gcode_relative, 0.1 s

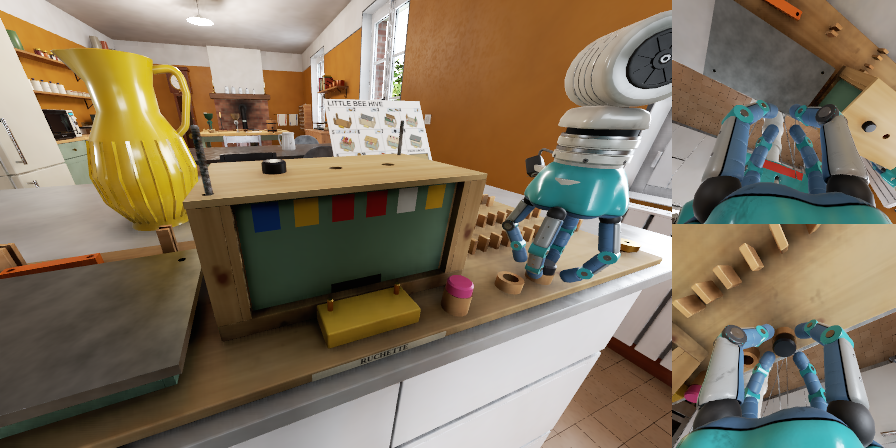R 338 -361 37, 1 0 -100, -95 -30 -1, 35, tips 0 -24 123, 25 0 123, 0 25 123, -24 0 124. L 408 167 260, 1 0 -100, 97 -22 1, 22, tips 0 18 123, 18 0 123, 0 -18 123, -18 0 123. Base. Head -17 24. Camera 165 -27 209, 87 -27 -41, -30 -96 0

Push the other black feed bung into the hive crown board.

T1 G91 G1 X0.0 Y0.0 Z0.0 A0.0 B0.0 C0.0 S25.4
T1 M100 (thumb) 0.0 3.1 0.0
T1 M100 (index) -2.7 0.0 0.1
T1 M100 (middle) 0.0 -2.2 0.1
T1 M100 (ring) 3.3 0.0 0.1
